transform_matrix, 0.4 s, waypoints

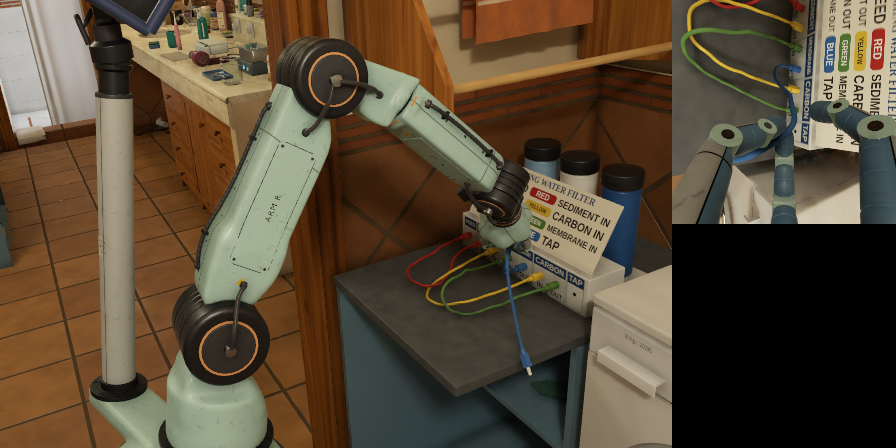R 558 -78 917, 63 33 -70, 71 -61 35, 17, tips 0 -7 146, 30 17 147, -8 5 146. Base. Camera -432 -716 1487, 60 69 -41, 73 -68 -7
matrix: 0.315 0.713 0.627 0.558 0.720 -0.610 0.332 -0.078 0.619 0.347 -0.705 0.917; gripper: 0.017; thumb: 0.000 -0.007 0.146; index: 0.030 0.017 0.147; middle: -0.008 0.005 0.146
base: 0.000 0.000 0.000

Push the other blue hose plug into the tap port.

matrix: 0.310 0.711 0.631 0.572 0.718 -0.611 0.335 -0.077 0.624 0.349 -0.699 0.932; gripper: 0.003; thumb: 0.000 -0.004 0.145; middle: -0.004 0.002 0.144
